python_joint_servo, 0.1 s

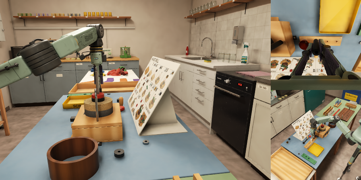R joints 13 110 -76 87 -71 104 -110, 659 295 149, 1 1 -100, -16 99 0, 18. Torso joints 597. Base. Camera 882 -630 337, -4 97 -25, 100 3 -1
arm.servo_j([0.224, 1.917, -1.326, 1.524, -1.232, 1.809, -1.920])
arm.gripper.move(0.018)
torso.move(0.597)
base.move(0.000, 0.000, 0.000)

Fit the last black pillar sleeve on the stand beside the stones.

arm.servo_j([0.386, 1.936, -1.234, 1.636, -1.166, 1.860, -1.931])
arm.gripper.move(0.012)
